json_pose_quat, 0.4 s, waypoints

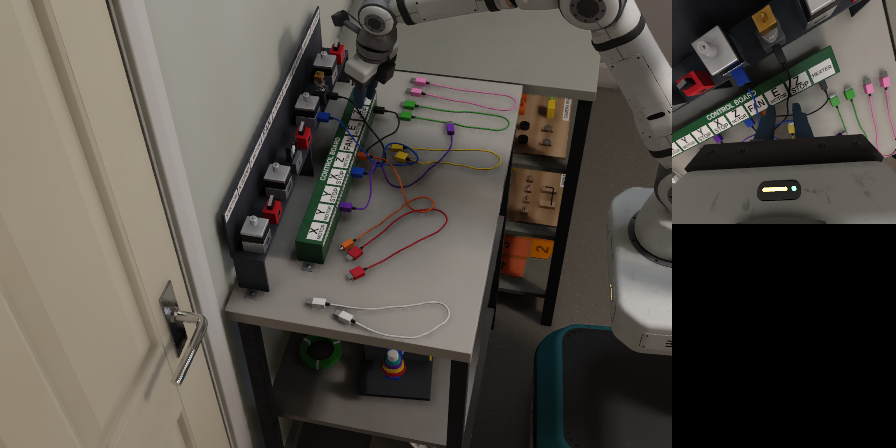R 663 -150 132, 19 -10 -98, -48 -88 -1, 24. Base. Camera 438 1260 1314, 14 -66 -73, -99 -15 -6
{"arm": {"position": [0.663, -0.150, 0.132], "rotation": [0.023, 0.963, -0.247, 0.104], "gripper": 0.024}, "base": [0.000, 0.000, 0.000]}

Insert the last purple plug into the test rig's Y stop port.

{"arm": {"position": [0.579, -0.184, 0.116], "rotation": [0.044, 0.875, -0.475, 0.086]}}
